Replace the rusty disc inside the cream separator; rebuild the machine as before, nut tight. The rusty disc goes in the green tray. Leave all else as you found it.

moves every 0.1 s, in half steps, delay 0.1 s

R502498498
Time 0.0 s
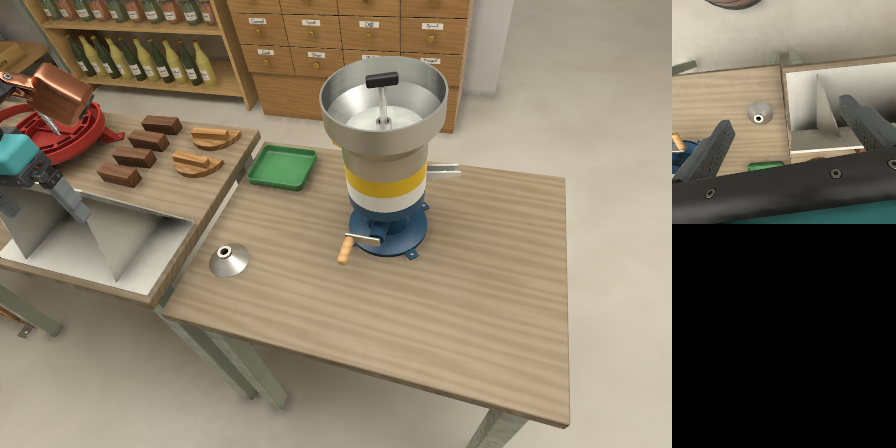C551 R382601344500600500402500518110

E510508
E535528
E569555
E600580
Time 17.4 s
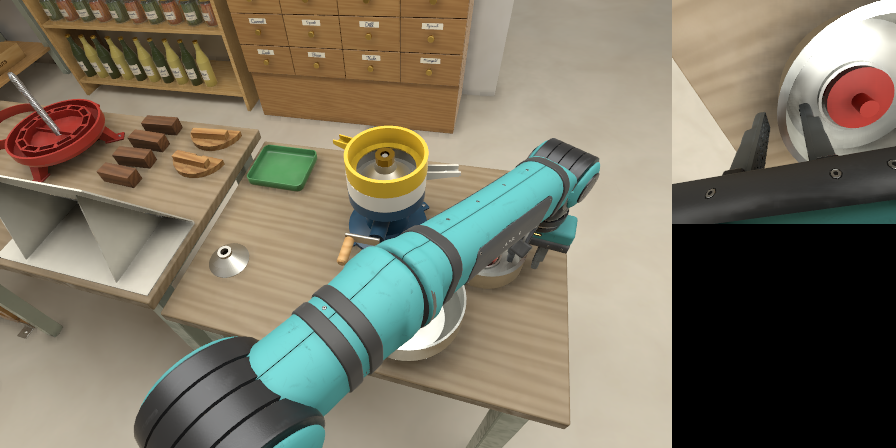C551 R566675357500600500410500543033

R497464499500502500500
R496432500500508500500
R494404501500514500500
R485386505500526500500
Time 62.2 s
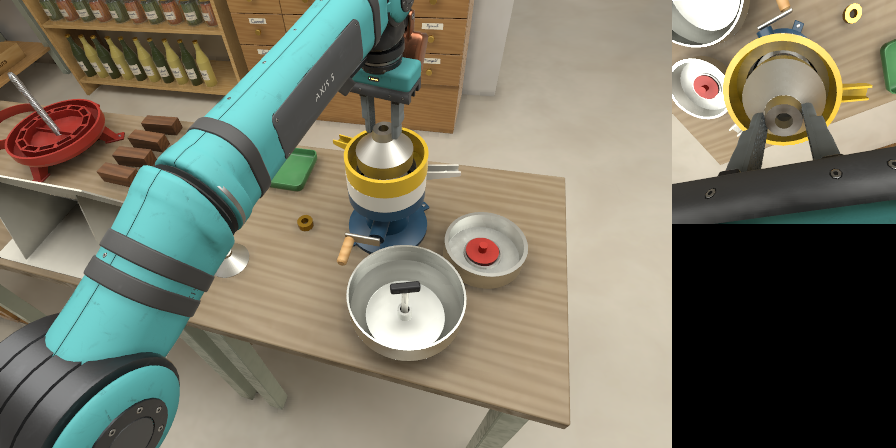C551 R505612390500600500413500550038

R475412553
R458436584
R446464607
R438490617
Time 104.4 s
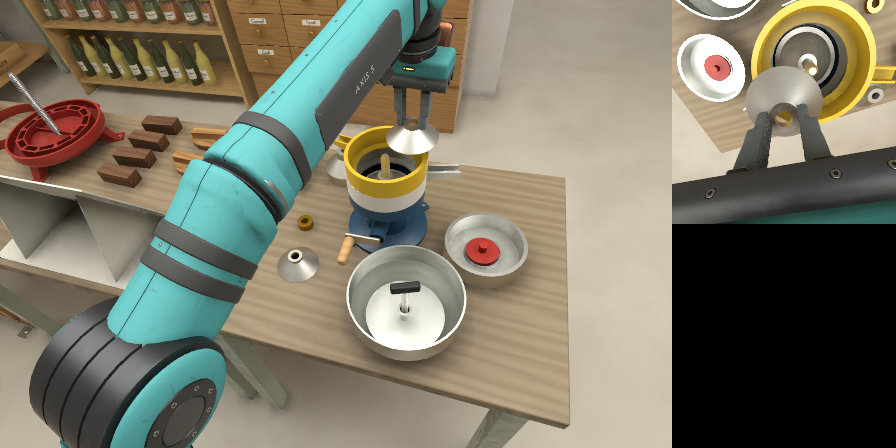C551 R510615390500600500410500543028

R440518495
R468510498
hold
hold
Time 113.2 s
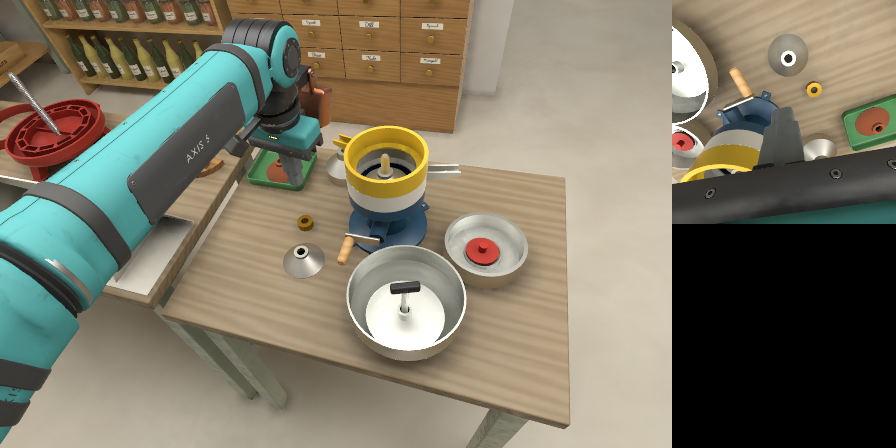C551 R465627375500600500411500547017

R474556489500500500540
R466584486
R465610485
R469624485
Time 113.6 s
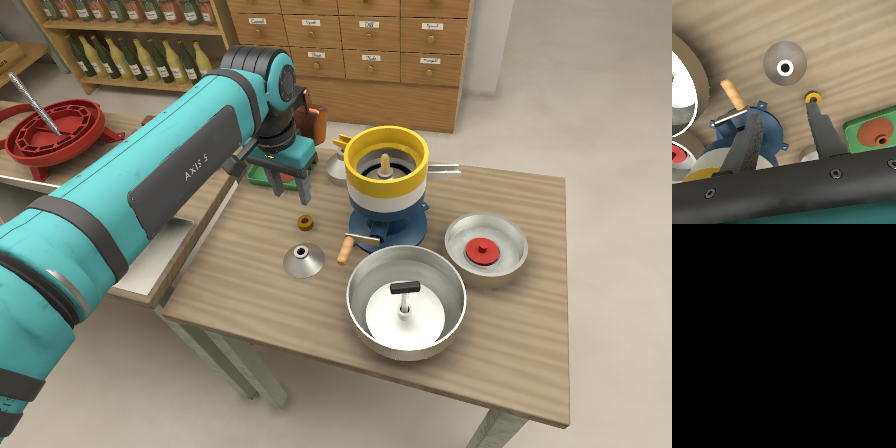C551 R460642373500600500411500547046

R481628485
R491620487
R499594489
R503564492
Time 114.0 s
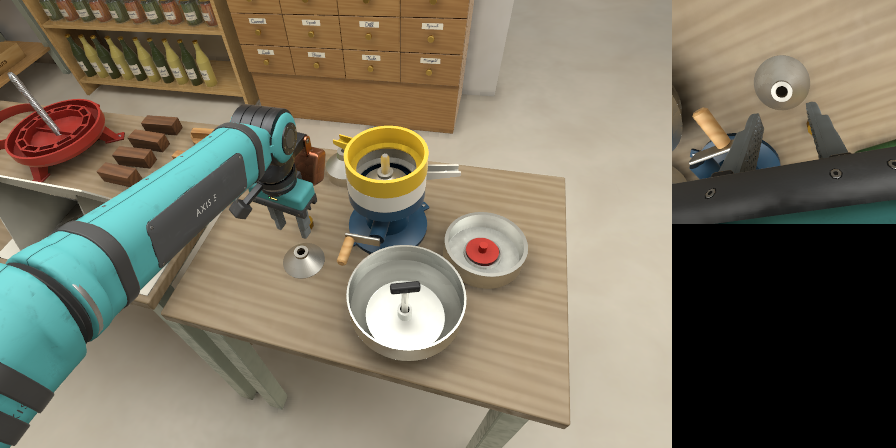C551 R459661371500600500411500547046

R502534495
hold
hold
hold
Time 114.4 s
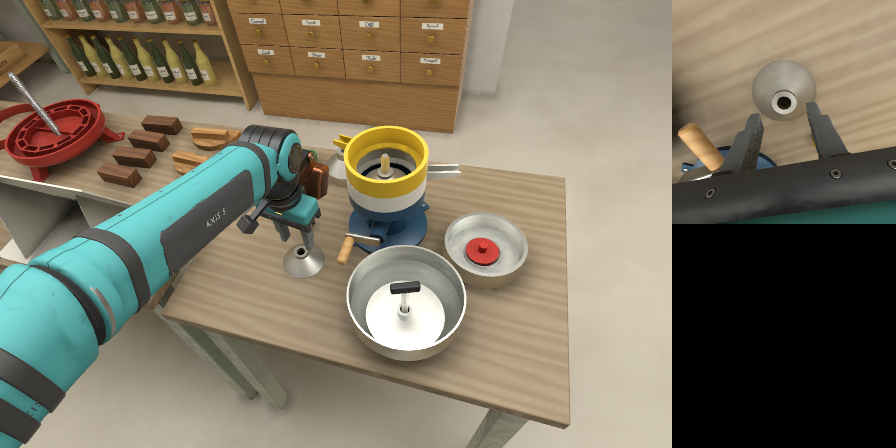C551 R459664371500600500411500547046

hold
R499506498
R499516498
R499534498499500498500
R500544500
R499544498
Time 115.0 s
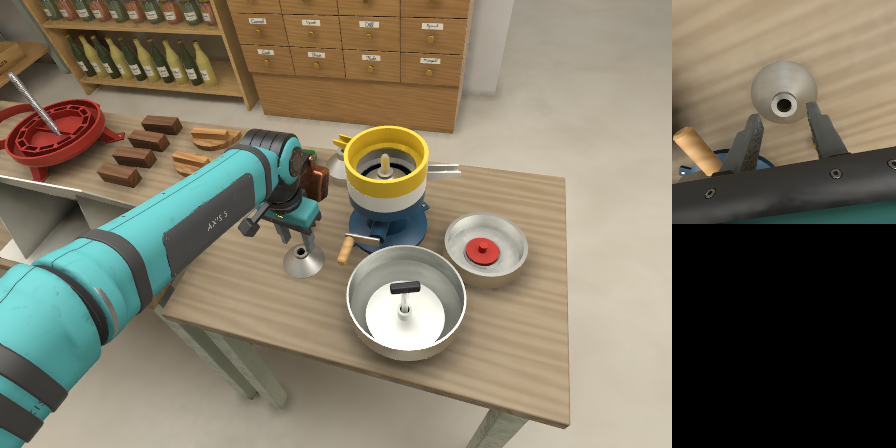C551 R459668371500600500411500547046

R499534498
R499518498
hold
hold
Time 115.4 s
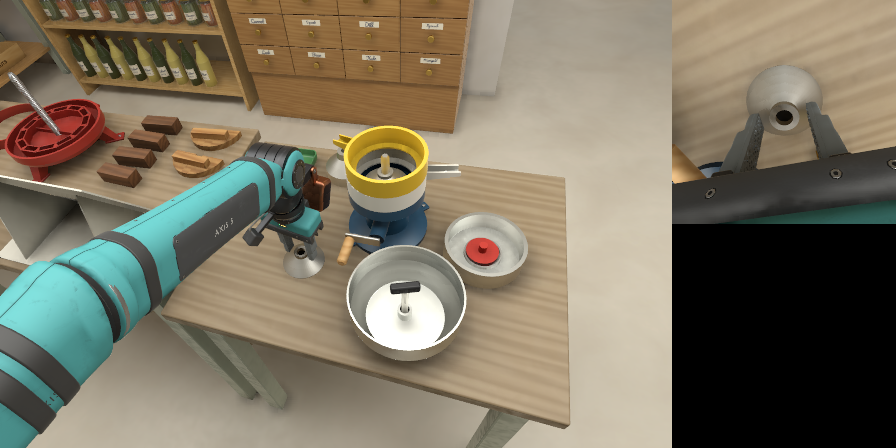C551 R459674371500600499411501547046

hold
R499496498502500499460
R499496498502500499460
R499498498500500500464
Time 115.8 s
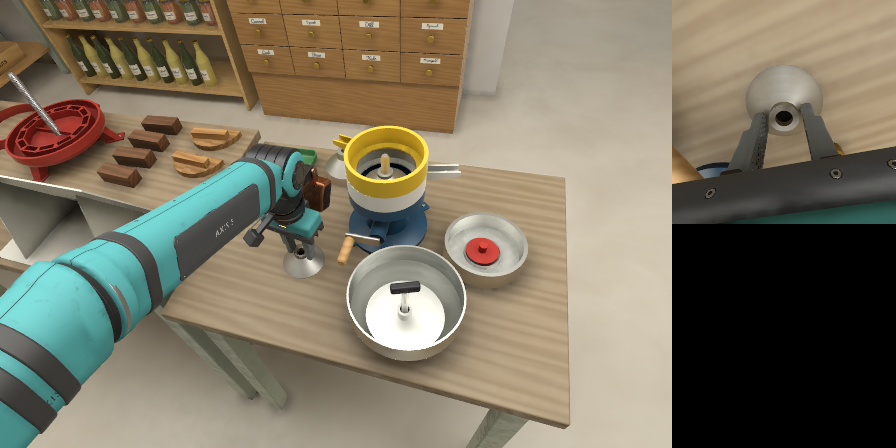C551 R459674371501600500411501547027

R499498498
R499496498
R499484498
R499466498
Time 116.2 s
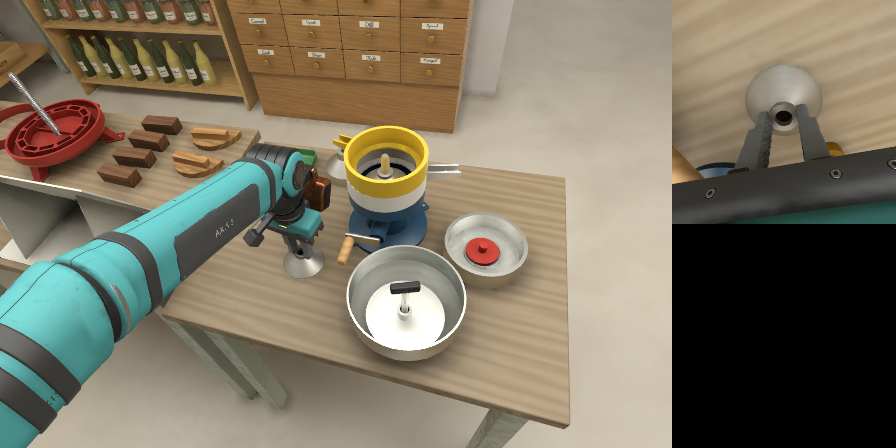C551 R459673371500600499411501547027

R497434499
R496406497
R497382499
R500368500
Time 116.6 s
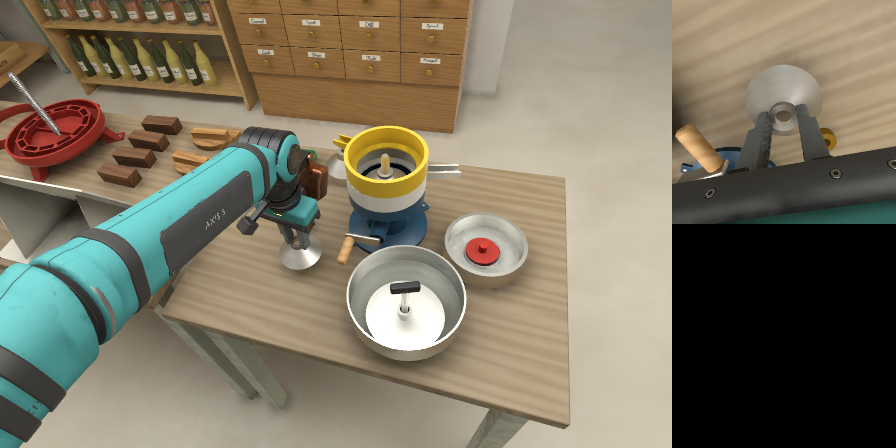C551 R459657371500600500411501547027

R507360505500502500500
R514360509
R528364515
R540370519500502500500
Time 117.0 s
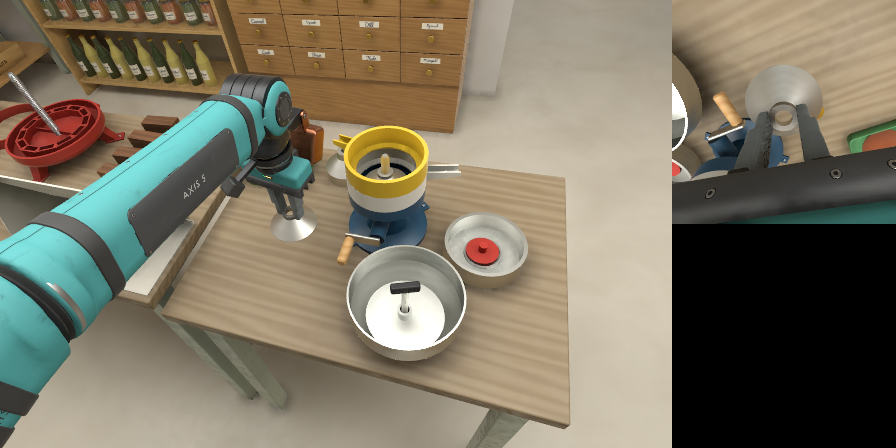C551 R461637372500600500412500547027

R559378525
R573390531500502500500
R593408536
R606428540500502500500
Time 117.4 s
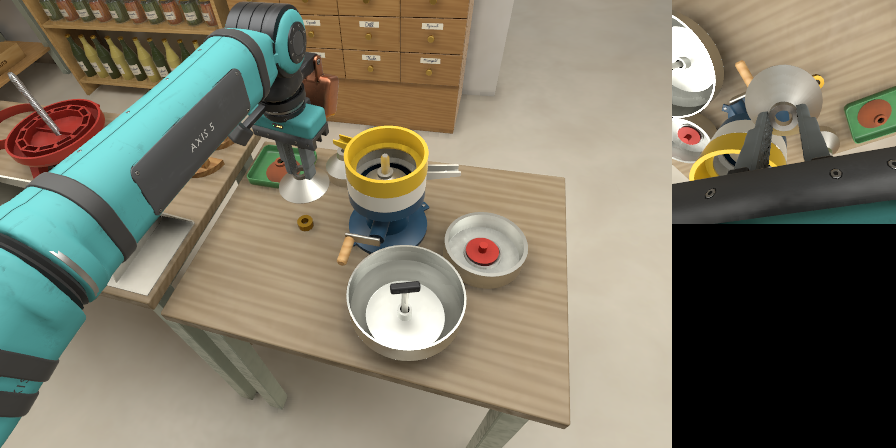C551 R472618377500600500412500548027

R620456544
R624480546
R621506545
R608522542499502498500
